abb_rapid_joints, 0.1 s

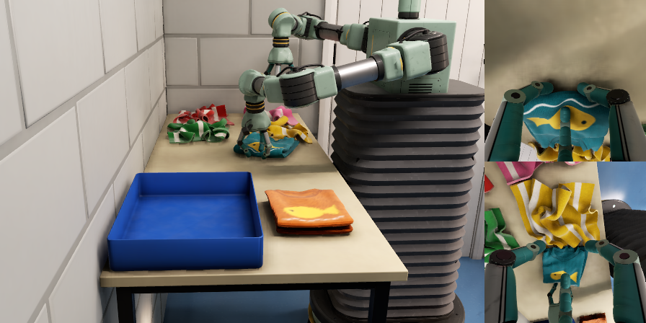R joints 97 61 -86 129 -120 118 77, 375 -280 190, -1 0 -100, -66 75 1, 70, tips 0 -43 147, 37 22 146, -37 22 146. L joints 77 13 -92 88 -124 93 51, 476 -28 20, -8 -15 -98, 99 7 -9, 45, tips 0 30 147, 26 -15 147, -26 -15 146. Torso joints 324. Base. Camera 619 1540 506, -6 -95 -31, -100 6 1
T_ROB_R: MoveAbsJ [97.3,61.4,-86.2,128.6,-120.3,117.6,76.5], vmax, fine, tool0;
T_ROB_R: g_MoveTo 70.2;
T_ROB_R: Set_thumb [0.0,-43.0,146.6];
T_ROB_R: Set_index [37.3,21.6,146.2];
T_ROB_R: Set_middle [-37.2,22.0,146.3];
T_ROB_L: MoveAbsJ [76.9,13.0,-91.6,87.8,-123.6,92.7,51.1], vmax, fine, tool0;
T_ROB_L: g_MoveTo 44.7;
T_ROB_L: Set_thumb [0.0,30.3,146.8];
T_ROB_L: Set_index [26.4,-15.1,146.5];
T_ROB_L: Set_middle [-26.3,-15.0,146.2];
Set_torso [324.4];
Set_base [0.0,0.0,0.0];

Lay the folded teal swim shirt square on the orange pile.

T_ROB_R: g_MoveTo 70.0;
T_ROB_R: Set_thumb [0.0,-43.4,146.5];
T_ROB_R: Set_index [37.5,21.7,146.2];
T_ROB_R: Set_middle [-36.9,21.9,146.3];
T_ROB_L: MoveAbsJ [76.6,12.8,-91.8,87.4,-123.7,92.4,51.1], vmax, fine, tool0;
T_ROB_L: g_MoveTo 45.3;
T_ROB_L: Set_thumb [0.0,31.0,146.9];
T_ROB_L: Set_index [26.7,-15.3,146.6];
T_ROB_L: Set_middle [-26.6,-15.1,146.3];
Set_base [0.2,0.0,0.0];
